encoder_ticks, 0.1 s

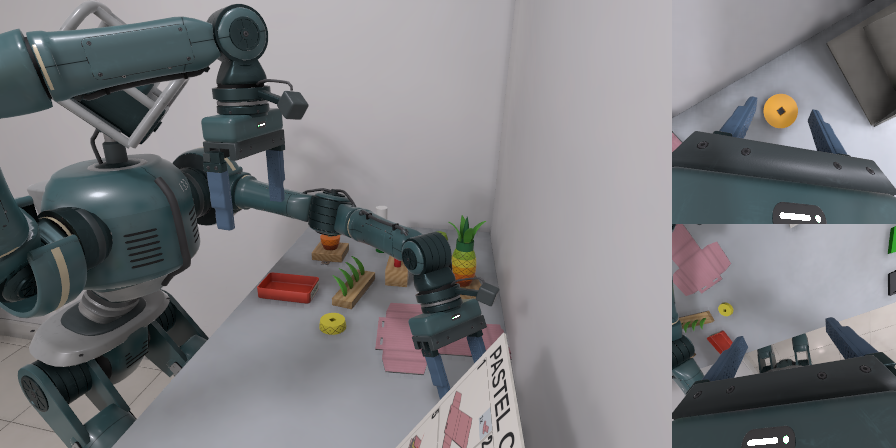R joints 147 24 -115 85 -40 98 -127, 403 -107 358, 0 0 -100, 0 -100 0, 110. L joints 82 4 -74 44 72 -65 4, 686 -5 66, 40 -29 -87, -57 -82 2, 72. Torso joints 253. Base. Camera 730 -563 535, -39 85 -35, 92 40 -3
3718,2316,744,3013,1593,3167,608,110,2979,2090,1202,2552,2870,1309,2096,72,253,0,0,2048

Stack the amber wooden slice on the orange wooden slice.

3718,2316,744,3013,1593,3167,608,110,2951,2087,1196,2545,2855,1334,2087,72,253,0,0,2048
